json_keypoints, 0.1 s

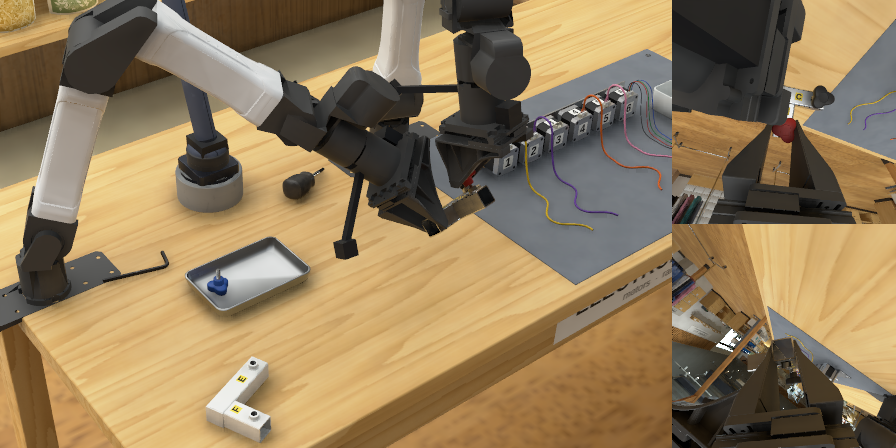R 353 134 97, 41 70 -58, -69 -18 -70, 25. L 347 181 154, 24 1 -97, -22 98 -4, 27. Camera 1216 -700 986, -63 49 -60, 60 80 2
{"right": {"points": [303.5, 49.7, 166.8, 368.6, 137.6, 112.6, 337.9, 129.8, 81.3]}, "left": {"points": [318.5, 179.7, 270.2, 341.7, 204.4, 152.7, 351.9, 158.4, 154.5]}}

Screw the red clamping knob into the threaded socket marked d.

{"right": {"points": [303.5, 49.7, 166.8, 365.2, 136.7, 109.1, 341.4, 130.6, 84.8]}, "left": {"points": [320.2, 173.0, 269.9, 344.3, 213.3, 155.2, 351.2, 151.6, 151.8]}}
